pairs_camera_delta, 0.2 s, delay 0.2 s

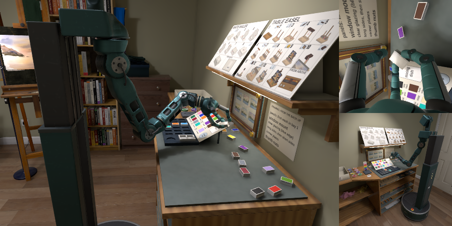R 282 47 1095, 71 68 18, -63 51 58, 34, tips 0 -29 153, 20 12 153, -20 11 153. Base. Camera 1361, 3 -95 -32

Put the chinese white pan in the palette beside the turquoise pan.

position x=-92 y=-26 z=+76 rotation rx=+6.7 ry=-10.6 rz=+3.1 grip=-15 thumb thumb_x=+0 thumb_y=+0 thumb_z=+0 index index_x=-9 index_y=-5 index_z=-4 middle middle_x=+8 middle_y=-5 middle_z=-3 | base forward=+0 left=+0 turn_left=+0.0
